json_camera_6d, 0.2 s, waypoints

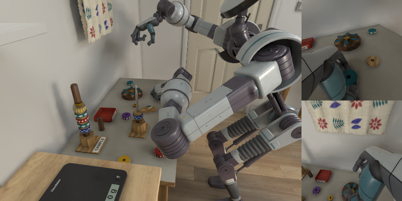R -48 -335 1096, -9 100 2, -97 -9 22, 36, tips 23 19 142, 23 97 143, 9 55 92. L 75 -14 1216, 7 61 79, 99 2 -10, 28, tips 24 -25 134, 24 -92 135, 8 -54 93. Camera 605, -2 -86 -50
{"right": {"position": [-0.048, -0.335, 1.096], "rotation": [-0.223, -0.005, -0.975, -0.971, -0.093, 0.222], "gripper": 0.036, "thumb": [0.023, 0.019, 0.142], "index": [0.023, 0.097, 0.143], "middle": [0.009, 0.055, 0.092]}, "left": {"position": [0.075, -0.014, 1.216], "rotation": [0.082, -0.790, 0.608, 0.994, 0.024, -0.103], "gripper": 0.028, "thumb": [0.024, -0.025, 0.134], "index": [0.024, -0.092, 0.135], "middle": [0.008, -0.054, 0.093]}}

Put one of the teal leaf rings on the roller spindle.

{"right": {"position": [-0.048, -0.334, 1.096], "rotation": [-0.222, -0.004, -0.975, -0.971, -0.092, 0.221], "gripper": 0.037, "thumb": [0.022, 0.019, 0.142], "index": [0.023, 0.097, 0.143], "middle": [0.009, 0.055, 0.092]}, "left": {"position": [0.075, -0.021, 1.212], "rotation": [0.082, -0.790, 0.608, 0.994, 0.024, -0.103], "gripper": 0.025, "thumb": [0.024, -0.028, 0.136], "index": [0.025, -0.087, 0.134], "middle": [0.008, -0.054, 0.090]}}
